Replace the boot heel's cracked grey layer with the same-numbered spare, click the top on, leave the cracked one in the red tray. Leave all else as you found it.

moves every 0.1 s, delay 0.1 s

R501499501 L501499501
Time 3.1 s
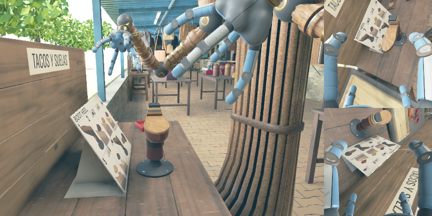C512 R448500528497569428413462468195t500390679i609500679m500609679r391500679e499518642 L523501387442569544551488585195t500610679i610500679m500390679r390500679e648508384

Ri503500499r497500499
Ri513500494r487500494
Ri523500489r477500489
Ri526500486r474500486
Ri522500486r478500486
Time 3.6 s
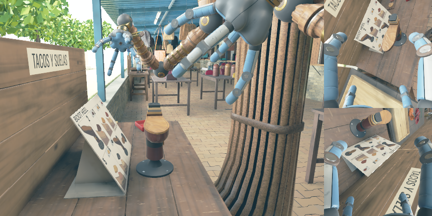C512 R448500528497569428413462468195t500390679i626500672m500609679r374500672e499518642 L523501387442569544551488585195t500610679i610500679m500390679r390500679e648508384

Ri515500488r485500488
hold
Ri505500496r495500496
Rt500501500 Lt500499500i499500500m500501500r501500500
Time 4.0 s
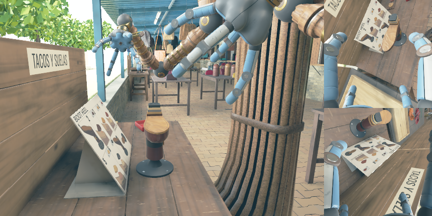C512 R448500528497569428413462468195t500390679i644500659m500609679r356500659e499518642 L523501387442569544551488585195t500610679i610500679m500390679r390500679e648508384

Rt500506500m500494500 L498500507499499499500t500494500i494500500m500506500r506500500
Rt500511500m500489500 L495503516498497497500t500488500i488500500m500512500r512500500
Rt500511500m500489500 L490506527497495493500t500489500i488500500m500512500r512500500
Rt500509500m500489500 L486507538497494490500t500491500i489500500m500511500r511500500
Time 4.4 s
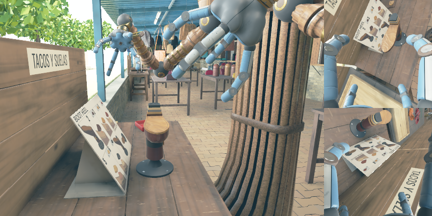C512 R448500527497569428413462468182t500399679i646500657m500601679r354500657e499518642 L521502392443571541547488587181t500601679i601500679m500399679r399500679e647508384

Rt500506500m500489500 L483509546496493489500t500494500i489500500m500511500r511500500e479485486
Rt500505500m500489500 L482510548495492489500t500495500i489500500m500511500r511500500e472482484
Rt500505500m500489500 L481510549495492489500t500495500i489500500m500511500r511500500e463481484
Rt500507500m500489500 L481510549496492489500t500493500i489500500m500511500r511500500e454480485
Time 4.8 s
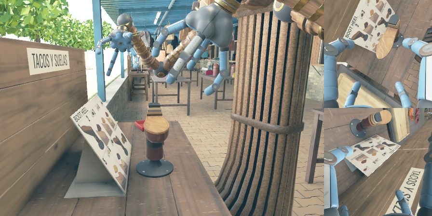C512 R448500528497569428413462468160t500408679i646500658m500588679r354500658e499518642 L513507411453583529534487593159t500592679i587500679m500413679r413500679e638502378

Rt500508500m500489500 L482511548496492488500t500492500i489500500m500512500r511500500e446479487
Rt500508500m500489500 L482511548496492488500t500491500i488500500m500512500r512500500e439479491
Rt500508500m500489500 L482511547496492489500t500491500i488500500m500512500r512500500e435480497
Rt500508500m500489500 L483513545496492489500t500491500i488500500m500512500r512500500e435482502
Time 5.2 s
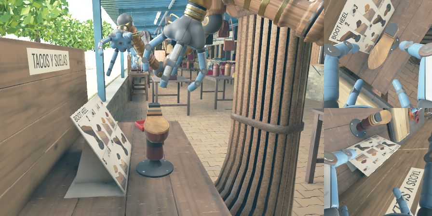C512 R448500528497569428413462468138t500417679i646500658m500575679r354500658e499518642 L505513432466592518519488597136t500582679i574500679m500427679r426500679e615492373

Rt500508500m500488500 L485514541496492489500t500491500i488500500m500512500r512500500
Rt500508500m500488500 L486514537496492489500t500491500i488500500m500512500r512500500
Rt500508500m500488500 L487515534496493489500t500490500i488500500m500512500r512500500e444479512
Rt500510500m500487500 L488516531496493490500t500488500i488500500m500512500r512500500e450471511
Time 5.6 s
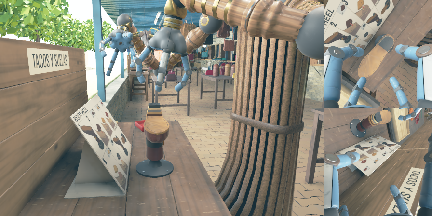C512 R448500528497569428413462468114t500427679i646500658m500561679r354500658e499518642 L498520450482598509505492600110t500571679i560500679m500441679r440500679e587485376

Rt500511500m500487500 L490516527496493491500t500488500i487500500m500513500r513500500e456481515
Rt500512500m500487500 L492516524497494491500t500488500i494500500m500506500r506500500e461494519
Rt500512500m500494500 L493514519498495493500t500487500i494500500m500506500r506500500
Rt500513500m500495500 L495510514498496495500t500487500e476494513
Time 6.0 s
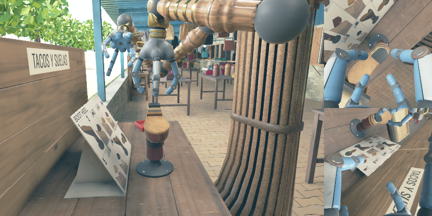C512 R448500528497569428413462468085t500441679i646500658m500546679r354500658e499518642 L494528461496600502494498600083t500556679i548500679m500453679r452500679e566477382

Rt500513500 L498506508499498497500t500496499i490500498m500509498r510500498e485490507
Rt500502499m500496499 L500502503500499499500t500487495i477500492m500522492r523500492
Rt500509496i498500502m500484494r502500502 Lt500495498i495500498m500505498r505500498
Rt500504500i499500500m500499500r501500500 L502499499t500499501i507500502m500493502r493500502
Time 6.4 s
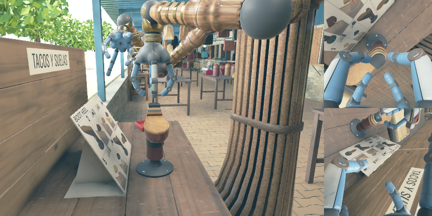C512 R448500528497569428413462468070t500452679i646500658m500542679r354500658e499518642 L492530464500600500490500600055t500542677i533500675m500467675r468500675e559474386

Rt500508498i499500501m500492497r501500501
Rt500514496i497500503m500484493r503500503
Rt500500501i504500496m500506502r496500496
R502499499i503500497m500511504r497500497 L502499499
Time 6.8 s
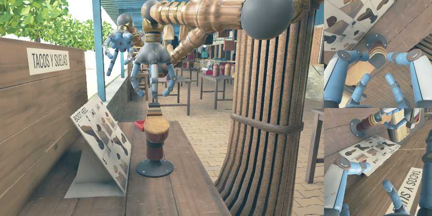C512 R448500528497569428413462468042t500465675i642500661m500527673r358500661e499518642 L492530464500600500490500600068t500544679i544500679m500456679r456500679e559474386

Li501500500r499500500
hold
R502499500 L502499500
hold
L501501500t500497500i497500500m500503500r503500500
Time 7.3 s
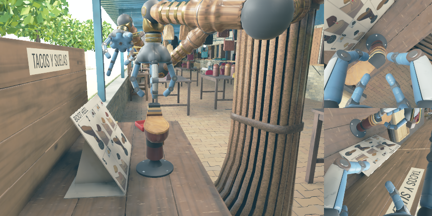C512 R448500528497569428413462468064t500458679i646500658m500542679r354500658e499518642 L493530464500600500490500600069t500545679i545500679m500456679r455500679e560474386

L501507500500501500500t500496499i494500498m500506498r506500498
L502513501t500486495i479500492m500521492r521500492
L502516501500501500500t500497499i496500499m500504499r504500499
L502517501t500491497i487500496m500513496r513500496
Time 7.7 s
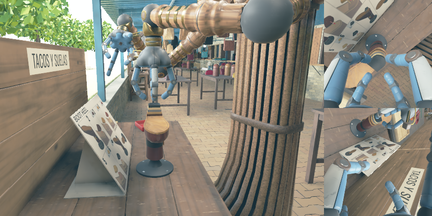C512 R448500528497569428413462468064t500458679i646500658m500542679r354500658e499518642 L493534465500600500491500600048t500536676i533500675m500468675r467500675e560476386

L501515500t500506503i510500504m500490504r490500504
L502512500e502505500
L502512500500501501500t500507503m500487505e501504501
L501514500i505500502m500485507r495500502e502507501
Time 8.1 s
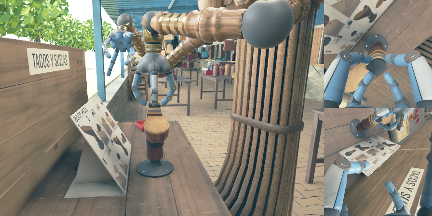C512 R448500528497569427413462468064t500458679i646500658m500542679r354500658e499518642 L493539464500600499492501600050t500539678i538500678m500470672r462500678e560479387

L501513501m500482509
Lm501479512
Lm501478512
L502501500502500500500m500498501
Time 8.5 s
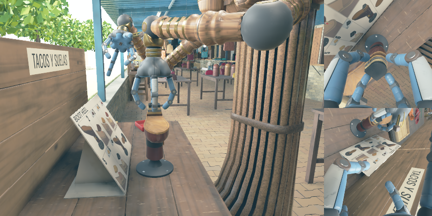C512 R448500528497569428413462468064t500458679i646500658m500542679r354500658e500518642 L492543465500600499493501600068t500541679i541500679m500453681r459500679e560480387

R504497500 L503497500t500496500i496500500m500510497r504500500
Lt500491500i491500500m500518497r509500500
Lt500488500i487500500m500518498r513500500
Lt500488500i487500500m500515499r513500500
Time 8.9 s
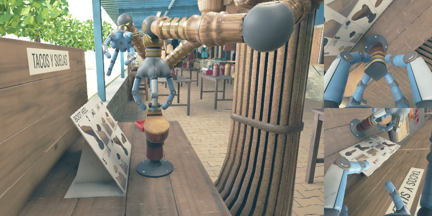C512 R448499528497569427413462468064t500458679i646500658m500542679r354500658e499518642 L493543465500600500493500600053t500535679i536500679m500462680r464500679e561481387

Lt500496500m500504499
Lt500490494i487500493m500516492r512500493
Lt500482489i476500485m500528484r524500485
Lt500476486i468500479m500536479r532500479
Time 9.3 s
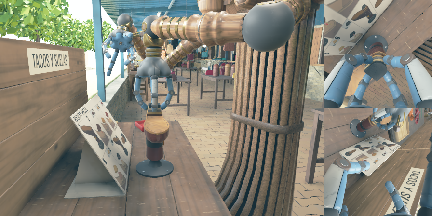C512 R448500528497569427413462468064t500458679i646500658m500542679r354500658e499518642 L493543465500600500493500600046t500532679i531500680m500466680r469500680e561481387

Lt500477487i469500481m501535480r530500482
L501496500
L501494500t500478488m501534481
L501492500
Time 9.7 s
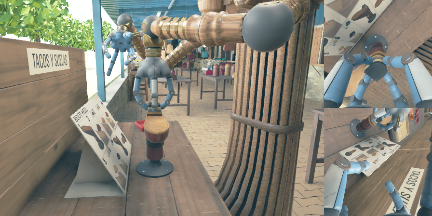C512 R448500528497569428413462468064t500458679i646500658m500542679r354500658e499518642 L493542465500600500493500600044t500531678i530500678m500467679r470500678e561481387

L502494499
hold
L501499500
L501499500i470502482m501534480r528498484
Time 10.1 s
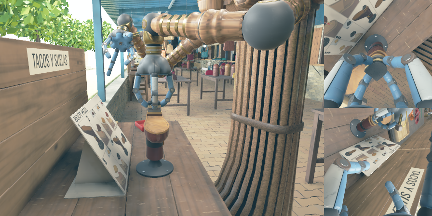C512 R448500528497569427413462468064t500458679i646500658m500542679r354500658e499518642 L493540465500600500493500600044t500531678i531499678m500467679r471501677e561480387

hold
Li475502485m501534480
Li474500484m500531483r528498483
hold
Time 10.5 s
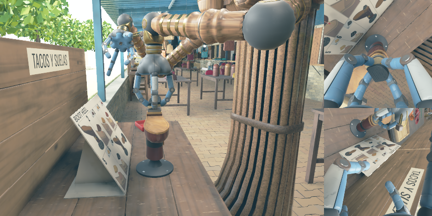C512 R448500528497569428413462468064t500458679i646500658m500542679r354500658e499518642 L493540464500600500492500600036t500525676i527500677m500469677r472502677e561480386

L501500501
L501495501
R502500499 L501488501
R506502493501501499500 L502478498
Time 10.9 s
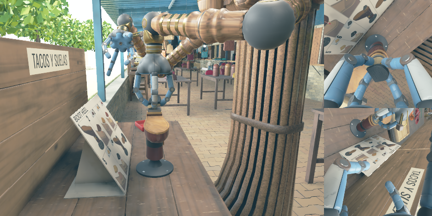C512 R448500528497569428413462468064t500458679i646500658m500542679r354500658e499518642 L493539464500600500492500600036t500525676i527501677m501469677r472502677e561480386

R512505485501502498500 L503473491i473499484m499529485r527497485e501484495
R520510474502503497500 L505481474e514486487
R526514466504504495500 L508492458e527493482
R529516460505505494500 L509499450e534499481
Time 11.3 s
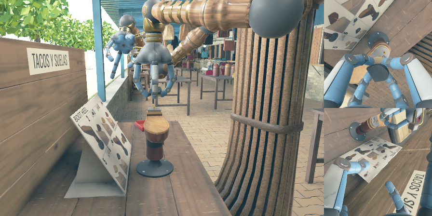C512 R454504520497571429410467470064t500458679i646500658m500542679r354500658e498520638 L494530457500600500493500600036t500526676i527501677m501470677r472502677e563474383

R530517459504505495500 L509500449e534499483
R530518461504505495500 L509500450e533498485
R529517462504505494500 L509499452e531497487
R529517461504505494500 L509499452e529497489
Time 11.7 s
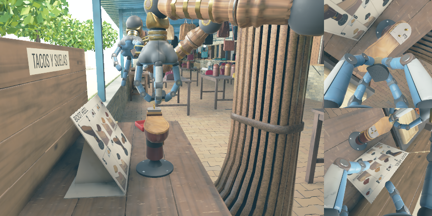C512 R467512502499576435406478476064t500458679i646500658m500542679r354500658e493522628 L497530434500600501493499600036t500526676i527501677m501470677r472502677e580473375

R529518460504505494500 L509499451e529498490
R529517461503505494500 L508499451e526497492
R529518462503505494500 L508499452e524496493
R527519465504505495500 L508499455e522496494
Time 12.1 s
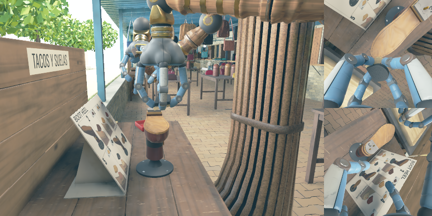C512 R479520484501580440402489483064t500458679i646500658m500542679r354500658e488523613 L501530412500600501493499600036t500526676i527501677m501470677r472502677e594472370

R525521468504505496500 L508499459e517496496
R521523473503504496500 L506499469e513497497
R518524477502503496500 L503499481t500482490i472499483m498528485r526497485
R513520484501503497500 L501498492
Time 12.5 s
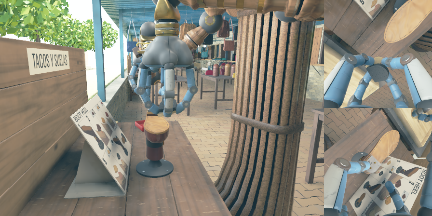C512 R490531469503583445401497489064t500458679i646500658m500542679r354500658e486525599 L504530395500600501493499600036t500526676i527501677m501470677r472502677e603471368

R509515490500502498500 L501498499
R505508496500501499500
hold
R500499502
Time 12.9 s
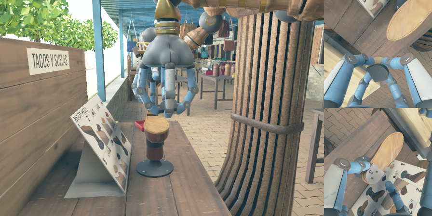C512 R493537465504584446400500492064t500458679i646500658m500542679r354500658e489529594 L504530394500600500493500600036t500526676i527501677m501470677r472502677e604470368

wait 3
L500499502
R500499503 L500498503
L500498503t500482489i472500483m498527486r526497486
hold
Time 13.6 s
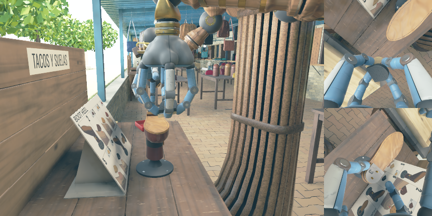C512 R493537465504584446400500492064t500458679i646500658m500542679r354500658e489529594 L504530394500600500493500600036t500526676i527501677m501470677r472502677e604470368

hold
R500505501t500502500m500498500 L505502501500503500500
R500510501t500503499i499500501m500495499r501500501 L511505500500507500500
R501512501500499500500t500509497i495500504m500487495r505500504 L516508499500511500500
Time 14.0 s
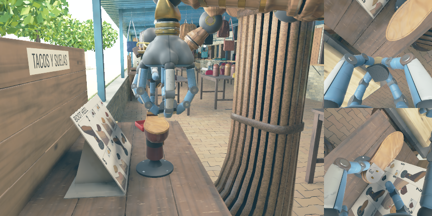C512 R493538465504584446400500492064t500458679i646500658m500542679r354500658e490530594 L504531394500600500495500600036t500526676i527501677m501470677r472502677e605471367

R502512500t500503499i500500501m500496498r500500501e504503503 L519510499500513500500
R501512500t500498501i501500499m500503501r498500499e504503503 L520512499500514500500
R500510501e504503503 L519512498500515500500
R500506502 L519513499500515500500
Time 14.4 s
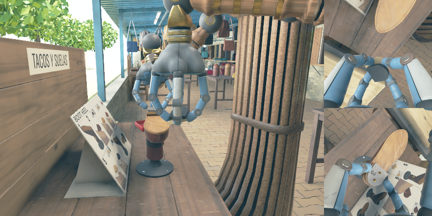C512 R493543465505584446400500491053t500463678i644500659m500535677r355500659e492532596 L512535393500600500514500599036t500526676i527501677m501470677r472502677e613473367

Ri501500499 L518515499500514500500
L517519501500514500500t500481488i472500482m498527487e514506501
R501499501 L515522502500514500500e513505501
R501499501 L513526502500514500500
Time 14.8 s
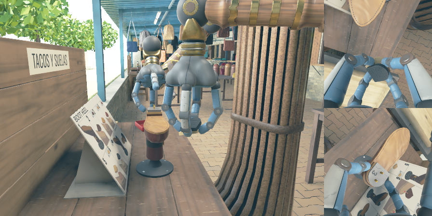C512 R493545465505584446400500491060t500460679i645500658m500540678r355500659e493533596 L520543392500600500536500593036t500526676i527501677m501470677r472502677e621476367

L511530503500515500500
Rr498500498 L509534505499515500500
L507538506499514500500
L505540507500513500500e499514504
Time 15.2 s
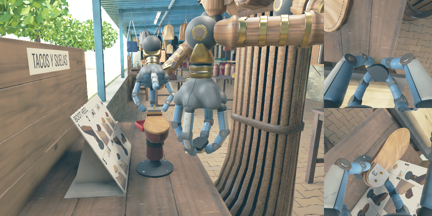C512 R493545465505584446400500491060t500460679i646500657m500540678r355500659e493533596 L525557393500600500557500582036t500526676i527501677m501469678r472502677e626481369

L503541507500512500500
L502540507500512500500
L501540508500512500500
L502540508499512501500e494515506
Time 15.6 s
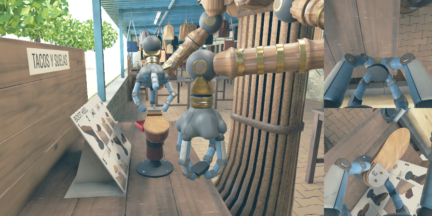C512 R493545465505584446400500491060t500460679i646500657m500540678r356500659e493533596 L526576395501600501572499570036t500526676i527501677m501469678r472502677e626488371

L502538507499511501500e494513505
L502531505500507501500e495512505
L501523503500503500500
L500516501i471502482m499527486r526498486
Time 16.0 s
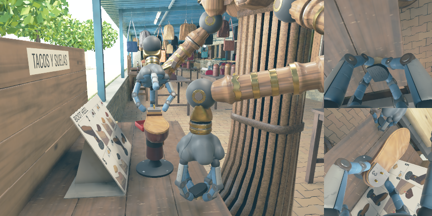C512 R493545465505584446400500491060t500460679i646500657m500540678r356500659e493533596 L527593398500600500582500557036t500526676i527501677m501469678r472502677e624494374

L501511502
L501505501
hold
hold
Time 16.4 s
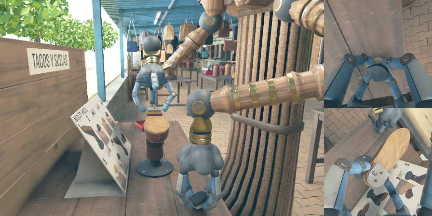C512 R493545465505584446400500491060t500460679i646500657m500540678r356500659e493533596 L527599398501600500582499557036t500526676i527501677m501469678r472502677e623497375

L500498501500501501500
hold
Rt500505500m500495500r498500498 L500499501t500490495i485501492m499514494r513499494
Rt500511500m500490500 L500500501t500499500i499500500m500501500r501500500
